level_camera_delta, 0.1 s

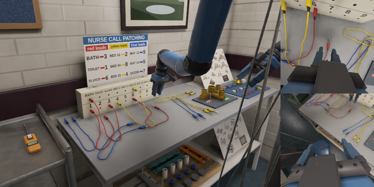R 445 227 789, -68 73 4, 5 0 100, 94. L 94 384 1054, -15 97 18, 79 1 61, 30. Base. Camera 1269, 0 35 94, 100 0 0

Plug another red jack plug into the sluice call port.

R499500500 L512536497500500499500 B500500500
